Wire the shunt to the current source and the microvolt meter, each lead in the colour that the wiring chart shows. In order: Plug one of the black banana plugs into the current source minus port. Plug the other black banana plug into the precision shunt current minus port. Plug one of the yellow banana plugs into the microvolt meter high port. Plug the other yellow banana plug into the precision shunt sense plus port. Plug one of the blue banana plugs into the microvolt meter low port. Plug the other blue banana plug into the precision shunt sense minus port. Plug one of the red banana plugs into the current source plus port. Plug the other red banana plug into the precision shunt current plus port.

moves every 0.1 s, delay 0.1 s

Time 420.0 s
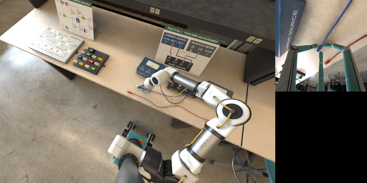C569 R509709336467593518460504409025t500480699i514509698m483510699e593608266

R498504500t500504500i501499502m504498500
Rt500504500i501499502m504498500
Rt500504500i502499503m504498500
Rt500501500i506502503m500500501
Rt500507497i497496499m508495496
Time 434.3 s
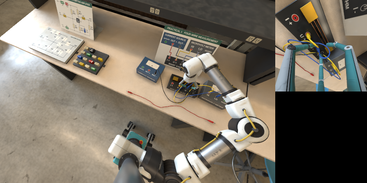C569 R600691335537593505592463512044t500471700i524514700m476514700e613620251

R499473499
Rm501500500
R498492500
Rm500501500
Rm499501500
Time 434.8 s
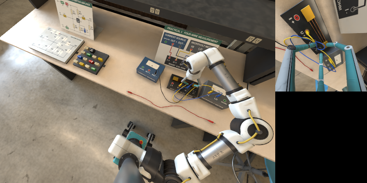C569 R601682335537593505592463511043t500471700i524514700m477513699e612616251

hold
Rm499500500
hold
Rt500502500i498499500m501499500
R499491499t500505500i495497500m504498500
R499482499500501500500t500505500
R499474499503508502500t500505500i496498500m504498500
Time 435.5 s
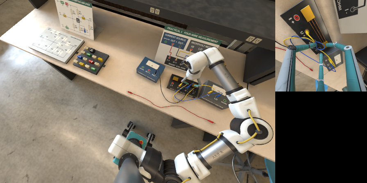C569 R601681335537593505592463512039t500474700i522513700m477513699e612616251

R499472498506518504500t500502500m501499500
R499476498509529507500t500508498i490494497m509495498e499493495
R500481498511536509500t500501500i499500500m502499500
R500488498512541510500
R500494498511543511500
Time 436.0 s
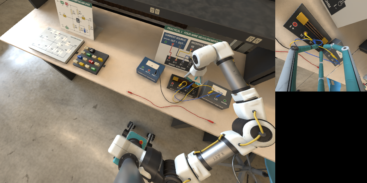C569 R600672334531595504594470482021t500482699i513508698m485509698e611612249

R500500497510545511500
R500504497509545511500i501500500
R500508497508545510500
R500512497506545510500
R500518498505545509500e508512496
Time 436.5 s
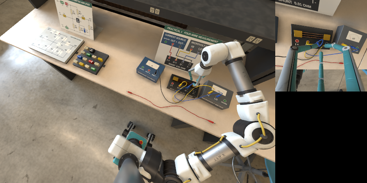C569 R600671333519598502570488429028t500479700i518510700m483510699e613615247

R501523498504544509500
R500528498503539508500
R499532498501532507500
R499532499500521505500
R499528499500510502500t500502500i498499500m500500501
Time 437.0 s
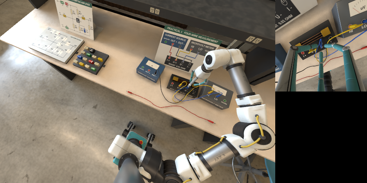C569 R600682332505600501511500401028t500479700i518510700m483510699e617621246

R498518499t500505500i496497500m503498501
Rt500505500i496497500m504498500
Rt500505500i495498500m505497500
Rt500505500i495498500m505497500
Rt500505500i495498500m505497500
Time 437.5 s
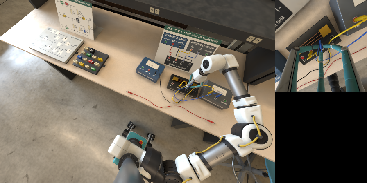C569 R600690332504600500502500400018t500485700i513507700m487508700e618625245

Rt500505500i496497500m505497500
Rt500505500i496497500m505497500
Rt500505500i495497500m505497500
Rt500503499i495497498m505497498
Rt500510495i486492493m514492493
Rt500518492i477487488m523487488
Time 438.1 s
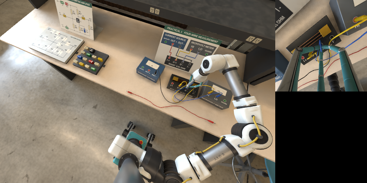C569 R600690332503600500502500400004t500492700i507504700m493504700e618624245

Rt500520491i474486486m526485486
R499501500i474486487
R499504500
R499507500
R499510500
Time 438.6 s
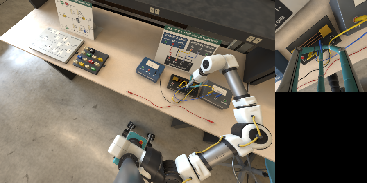C569 R600691332503600500502500400001t500494698i507504699m493504699e619625246

R499512499
R500513499
R500513499
R500510500
hold
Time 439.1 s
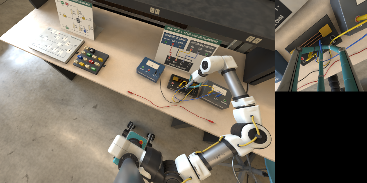C569 R600693333503600501502501400001t500494698i507504699m493504699e619626246

hold
R500504500
R500500499
R500498499
R499497499
R499497499
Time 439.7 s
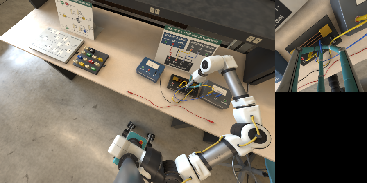C569 R600692332503600500502500400001t500494698i506504699m493504699e619626246

hold
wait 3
R499496499
hold
hold
Rt500516493i477487488m524487488
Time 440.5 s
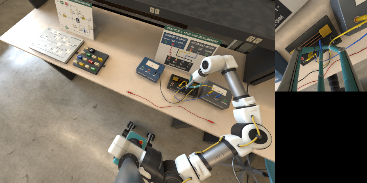C569 R600692332503600500502500400001t500494698i506504699m493503699e619625245

Rt500508497i487493494m514493494
Rt500498501i499499499m502500499
Rt500495501i503502500m497502500
Rt500495501i503502500
Ri503502500m498502500
R498495500t500495500i505503500m495503500
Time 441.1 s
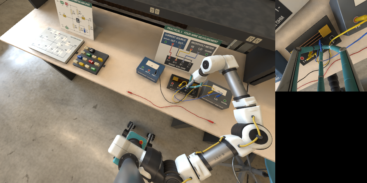C569 R600691332503600500502500400009t500489699i509505699m491505699e619625245

R497486499t500491500i508505500m492505500
R490473499i508504500
R481463497i504502500
R465459495500501500500e489479504
R449461493500501501500e487477505
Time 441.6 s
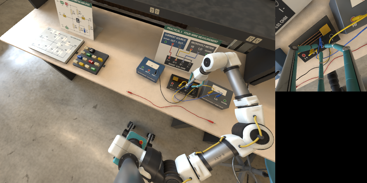C569 R597684332503600500502500400029t500479700i518510699m482510699e617622246

R435468492501503502500e486480508
R427476491502504504500
R423486491502506506500
R422491490503507507500
R421496490503508508500
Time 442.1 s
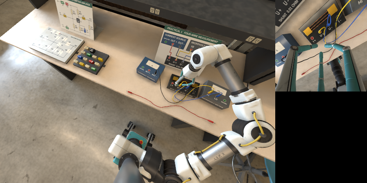C569 R572672329500600502498502400029t500479700i518510699m482510699e612614249

R421498491503509509500
R421501491503509510500e486496515
R421503492503509510500
R421505492503510511500
R421507493503510511500
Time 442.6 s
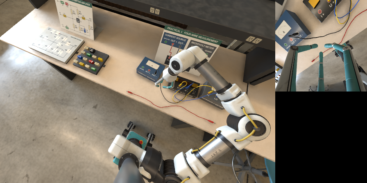C569 R541672326490599507486506401029t500479700i518510699m482510699e606612255

R423512495502511512500
R423516496502510512500
R427525496502510512500
R433536497502510512500
R445545498502508510500e485516521
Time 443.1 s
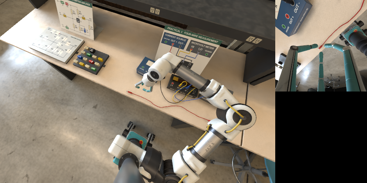C569 R505677324475596514469506405029t500479700i518510699m482510699e597612265

R459549500501505507500
R473545500501503504500
R484539500
R492527500
hold
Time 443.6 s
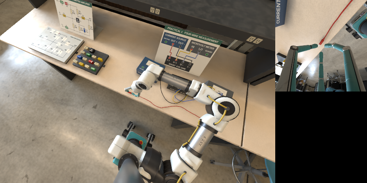C569 R487696323467593518460503408029t500479700i518510699m482510699e591618273

R499505500
hold
hold
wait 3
R498501500
hold
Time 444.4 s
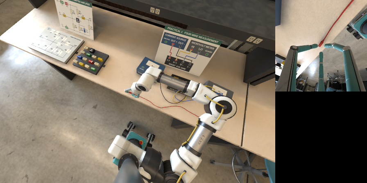C569 R487700323467593518460504408029t500479700i518510699m482510699e591620274

hold
hold
hold
R499507500
R498515500
R498521500
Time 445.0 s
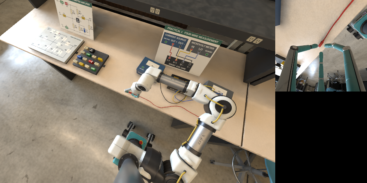C569 R487700324467593518460504408029t500479700i518510699m482510699e591620274

R498521500
R499519499
R499515499t500503500i498499500m502499500
Rt500505500i497498500m504498500
Rt500505500i500499502m504498500
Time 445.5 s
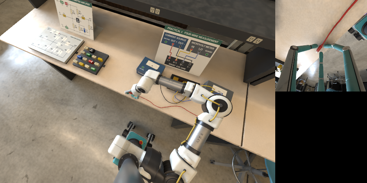C569 R487708324467593518460504408025t500480700i514509697m483510699e590624276

Rt500505500i501500503m504498500
R498503501t500505500i502500503m504497500
Rt500501500i501499503m504497500
Rt500501500i505501503m500499500
Rt500509497i496496499m509495496
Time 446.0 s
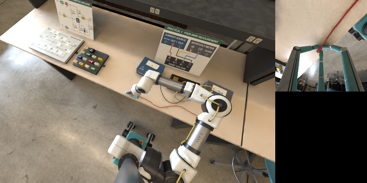C569 R487709324467593518460504408012t500486700i508506697m488507700e590624276

Rt500518493i488491494m518490492
Rt500522491i481486490m523486489
Rm517485491
Ri482485491m514484492
Ri483485491
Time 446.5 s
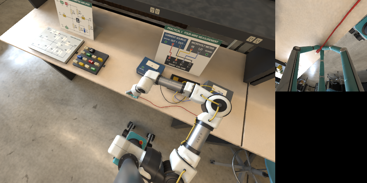C569 R486709324467593518460504408006t500489698i505506696m495507697e590624276

Rm514484492
hold
Ri484484491m513483492
hold
R499497500
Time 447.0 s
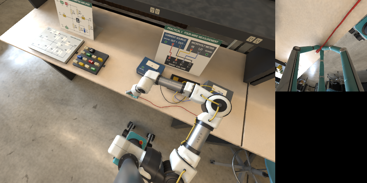C569 R486709324467593518460504408006t500489699i504506696m495507697e590624276

R499488500
R502475502501500499500i486483491m513483492
R505461505503501498500t500514495i494488495m505488496
R511451510508504494500
R517445517514507490500t500516495i494488496
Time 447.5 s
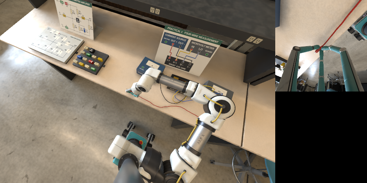C569 R487703325468593519460505408005t500488699i504505696m494505698e591621274

R523443523521510485500t500517494
R529446529527513481500t500520493i492487495m508487495e476432470
R531452533530512478500t500522492i490485493m510485494
R531461534530509475500t500524491i488483492m513484493
R527470531527501471500t501522492
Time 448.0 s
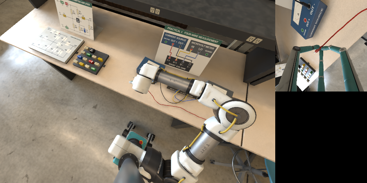C569 R500681337492586550453541422005t500487699i503504696m493505698e584597264

R522479527521492467500i489483492m512484493
R517485522515485463500e460474493
R514489518510482460500t500519493i493485494m508487495
R512492516506482459500t500516495i497488497m503489497
R510495514503482458500
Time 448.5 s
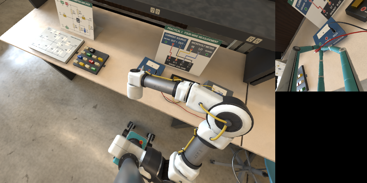C569 R513670351521562576497578437005t500487699i503504696m493504698e567582260

R509497514500483458500t500518493
R509498513498483458500t500520492e471497505
R508499512496484458500e477502509
R508501512494485459500t500518494i497487496e484509513
R508503512493486459500e486511515
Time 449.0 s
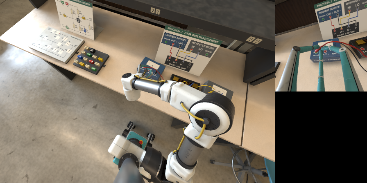C569 R518668358534545582557560443006t500487699i503504696m492504698e554579261

R507505513491486459500e491513516
R507507513489485460500e494513515
R507510513486485462500e501515515
R508515513486486466500e505516515
R508519513488488472500e502515515
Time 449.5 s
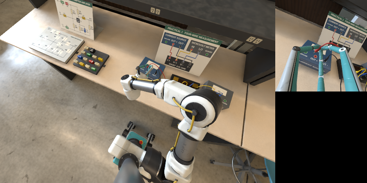C569 R523670364540536584589507455006t500487699i503504696m492504698e550584266

R506522512491492480500
R505522510
R502518506498498496500
R501511503
hold
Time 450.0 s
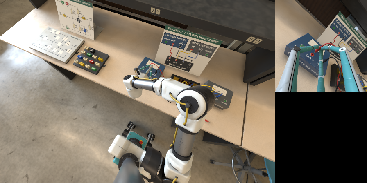C569 R525679368540536584591483464006t500487699i503504696m492504698e549590272

hold
hold
hold
R499503500499499498500e502506504
R499506499499499496500e504508506
R500508499e507511508
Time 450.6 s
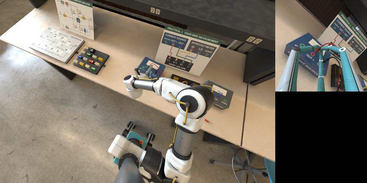C569 R525681368540536584592482464006t500487699i503504696m492504698e550591273

R499506499499499498500e509512508
R499505499t500519493i498488497e508509506
R499504500e504507505
R499506499
R499506499
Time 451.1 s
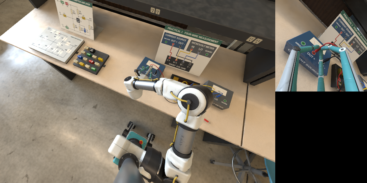C569 R526683368540536584592479466006t500487699i503504696m492504698e552594275

hold
R499503500i496486496m505489496
Rt500521492i494484495m508487495
Rt500522491i492483493m510485494
Rt500523491i490482492m511485493
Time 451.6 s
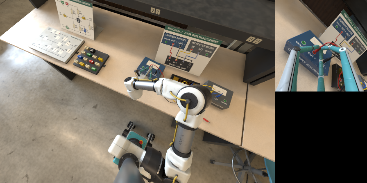C569 R526685369540536585592479466005t500487699i504504696m493504698e552595276

hold
R499503499i491482492m510485493
R499506499
R499509499
R498509500i492481493m510485494e504511507
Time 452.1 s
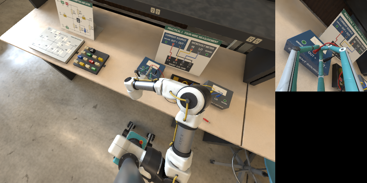C569 R526685369540536585592479466005t500487699i503504696m493504698e552596277

R498508499e506512507
hold
R500504500t500512496i495491497m504492498
R499500499t500501500i499500500m499500500
R499498500t500499500i500501500m498500500
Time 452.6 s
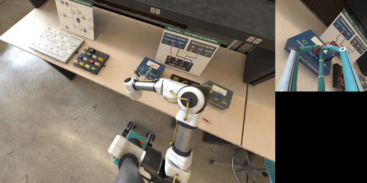C569 R526686369540535585592480465005t500487699i505504696m494504698e553598278

Rt500499500i501500500m497501500
R499497501498503501500t500498500
R497495501495509504500t500498500i502500500m497501500
R496494503490516509500t500496500i504501500m497501500
R494492505487523513500t500497499
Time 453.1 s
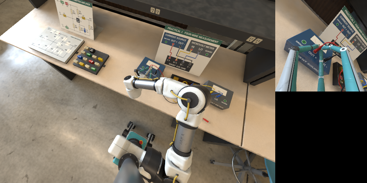C569 R526685368544540581590481461013t500483699i506506697m490506698e553597277

R495492506484529518500t500500499m499501500
R495491507483533521500t500501500i503501501m497502500
R497492508484536525500i505502502m496502501
R498492508485537527500i506502502m496502501
R500493508488538528500t500499501
